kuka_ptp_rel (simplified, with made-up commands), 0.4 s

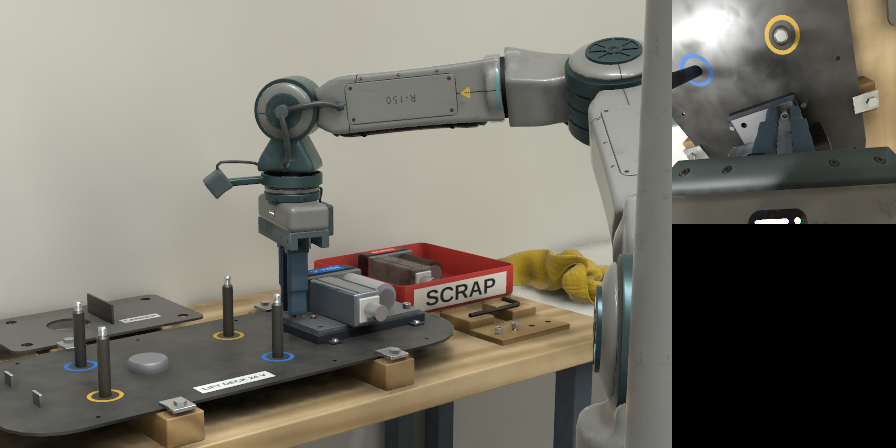R joints 41 66 85 94 114 -84 -32, 597 44 866, 0 0 -100, 99 -13 0, 13. Torso joints 409. Camera -496 608 1192, 85 -49 -19, -49 -87 0

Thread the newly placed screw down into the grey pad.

PTP_REL {A1 0.23, A2 4.75, A3 4.77, A4 -0.28, A5 -4.19, A6 -4.61, A7 -50.06}
